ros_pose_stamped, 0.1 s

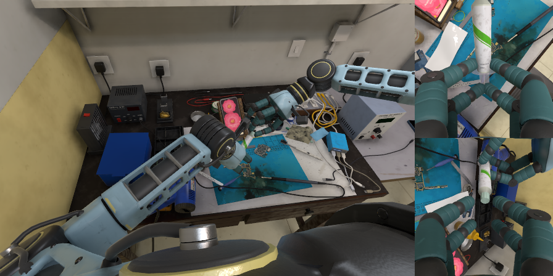R 494 34 207, -16 76 -63, -8 62 78, 22, tips 18 -19 131, 19 19 131, -19 19 131, -19 -19 131. L 418 100 159, 31 -39 -87, -78 -63 0, 12, tips 18 14 130, 19 -14 130, -19 -5 127, -19 5 128. Camera 106 239 653, 62 -11 -77, -14 -99 3
right_pose: {position: {x: 0.4944, y: 0.0338, z: 0.2073}, orientation: {x: 0.070, y: -0.899, z: -0.429, w: 0.057}}
right_gripper: {position: 0.0221}
right_thumb: {thumb_x: 0.0185, thumb_y: -0.0192, thumb_z: 0.1313}
right_index: {index_x: 0.0186, index_y: 0.0191, index_z: 0.1308}
right_middle: {middle_x: -0.0186, middle_y: 0.0185, middle_z: 0.1313}
right_ring: {ring_x: -0.0186, ring_y: -0.0186, ring_z: 0.1313}
left_pose: {position: {x: 0.4181, y: 0.1002, z: 0.1590}, orientation: {x: 0.873, y: -0.414, z: 0.231, w: 0.112}}
left_gripper: {position: 0.0119}
left_thumb: {thumb_x: 0.0184, thumb_y: 0.0137, thumb_z: 0.1302}
left_index: {index_x: 0.0186, index_y: -0.0144, index_z: 0.1302}
left_middle: {middle_x: -0.0186, middle_y: -0.0045, middle_z: 0.1267}
left_ring: {ring_x: -0.0186, ring_y: 0.0055, ring_z: 0.1280}

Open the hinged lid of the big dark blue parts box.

right_pose: {position: {x: 0.4971, y: 0.0304, z: 0.2106}, orientation: {x: 0.070, y: -0.899, z: -0.429, w: 0.057}}
right_gripper: {position: 0.0222}
right_thumb: {thumb_x: 0.0185, thumb_y: -0.0192, thumb_z: 0.1312}
right_index: {index_x: 0.0186, index_y: 0.0192, index_z: 0.1307}
right_middle: {middle_x: -0.0186, middle_y: 0.0187, middle_z: 0.1312}
right_ring: {ring_x: -0.0186, ring_y: -0.0187, ring_z: 0.1312}
left_pose: {position: {x: 0.4181, y: 0.1002, z: 0.1591}, orientation: {x: 0.873, y: -0.414, z: 0.231, w: 0.112}}
left_gripper: {position: 0.0000}
left_thumb: {thumb_x: 0.0188, thumb_y: -0.0050, thumb_z: 0.1210}
left_index: {index_x: 0.0196, index_y: 0.0143, index_z: 0.1134}
left_middle: {middle_x: -0.0176, middle_y: 0.0124, middle_z: 0.1158}
left_ring: {ring_x: -0.0176, ring_y: -0.0015, ring_z: 0.1250}
